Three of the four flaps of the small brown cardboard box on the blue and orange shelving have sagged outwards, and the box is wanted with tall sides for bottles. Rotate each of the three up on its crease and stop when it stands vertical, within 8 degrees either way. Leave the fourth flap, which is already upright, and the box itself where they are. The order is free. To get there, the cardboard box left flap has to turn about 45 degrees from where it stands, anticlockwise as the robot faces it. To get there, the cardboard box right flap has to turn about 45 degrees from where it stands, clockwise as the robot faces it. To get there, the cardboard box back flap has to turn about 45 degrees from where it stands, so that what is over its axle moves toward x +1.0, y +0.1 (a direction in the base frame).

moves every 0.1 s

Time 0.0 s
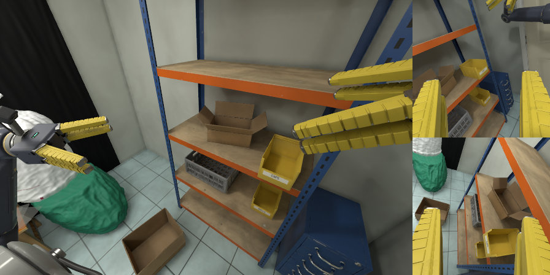C534 R546526308456550575569465564110e645540279 L433556328599507512510520403110e362627281

R500500500500500500460 L500500500500500500460
R500503505500501500460 L501502503500499501460
R499508514499502501460 L503504509499499502460
R498515525498504502500 L505507517498498504500
R497521535498508503460 L507511524498496506500
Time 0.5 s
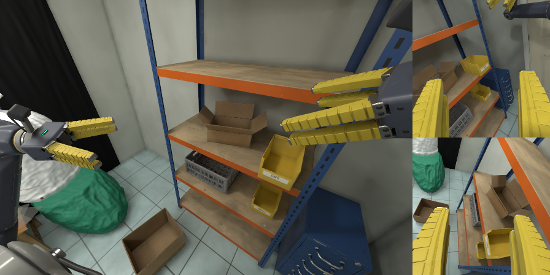C534 R546531316458550576572468561086e644543281 L435558333598512514511519402100e361625282

R497526540497511504460 L509514529497494508460
R498530542496514505470 L510516534496494511460
R499529538497516507500 L511517536496494512460
R499524530498516508500 L511517536496494512460
R500519523499516509500 L510516536496494513460
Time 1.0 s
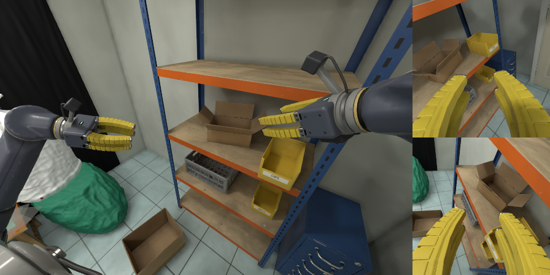C534 R545545336473551582589481541051e639551288 L441567352592533521517515403033e353611288

R501516519499516510500e492499509 L510516536495494513460
R500514517499516510500e494490505 L511516536495494512500
R501514517500516510500e496482502 L511516537495494512500
R501513515500514509500e498476498 L509515533496494510500
R501510511499510507500e500472495 L507511525497495507500
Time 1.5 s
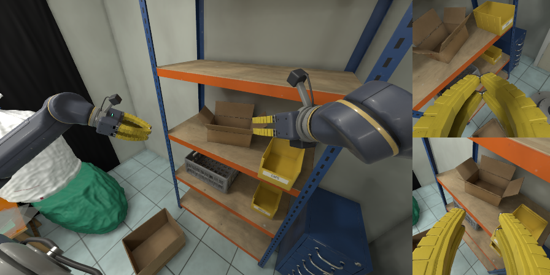C534 R545553345488548587599499514051e636545290 L447576370581553526524510403000e347585298

R501508509499508506500e499471494 L506508520498496506500
R501508509500508506500e498471494 L505508519498497505500
R501508508500507505500e497474496 L504507517498497504500e501473510
R501506506500505504500e496479497 L503506514498496503500e505493512
R501505506499505504500e496482497 L503505513499497503500e507506513
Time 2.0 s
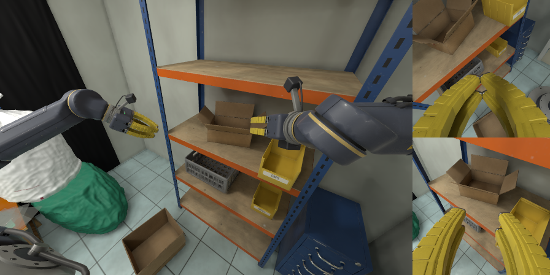C534 R546557349495548588600508501051e635531288 L449580379574561528528509405000e347570304

R501505506499505504500e495482498 L504505512499498503500
R500506506500504503500e494482498 L503505513499498502500
R501507506500505504500e493482499 L504506513498497502500
R501510511500508506500e486472499 L506509520497496504500
R502515517500512509500e477462501 L509514531497494505500
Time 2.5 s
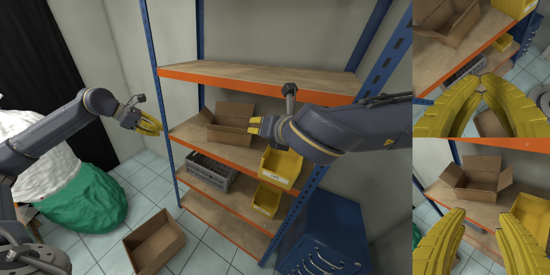C534 R546562355502547588598518488051e630519288 L452584389569566529533507406000e354578314

R504519521500514511500e471460502 L510516536497492505500
R506520522501515512500e468464505 L511516536498492505500
R507520523501515512500e465469507 L510516536499491504500
R508522525502514511500e463475509 L509516537499491502500
R510523528503515511500e460479512 L509516537499491502500
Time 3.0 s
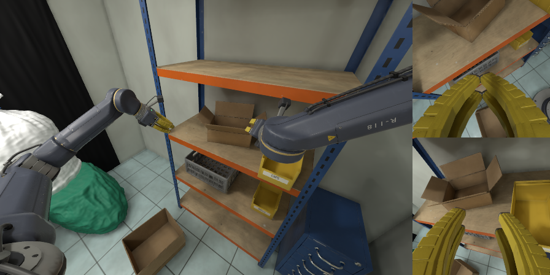C534 R550574368516546587584539464051e612501291 L458593409560572536547505412000e368586329

R513524531504515511500e459486515 L510517537500490502500
R515524534505515510500e459493517 L509517537501490501500
R517525538506515509500e462503520 L509516537502490501500
R520523541506515507500e471515523 L509516537502489501500
R523522542506515506500e482526524 L509517537502489501500
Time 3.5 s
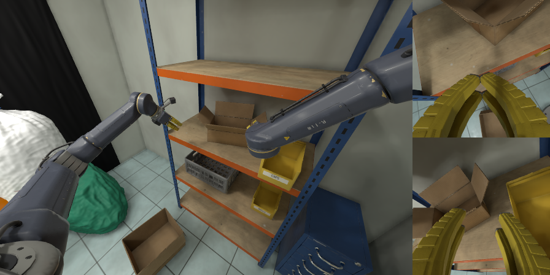C534 R561586389534541585564556448051e592500301 L464602429550573547562507422000e382591339

R524518544507515505500e492535523 L509517537503490501500
R524516545506515504500e496539523 L510516537503491501500
R524513544505510500500e497536518 L510515533503493500500
R523510542503504496500e497531514 L510513529503496499500
R518507534502500496500e499524510 L509510522
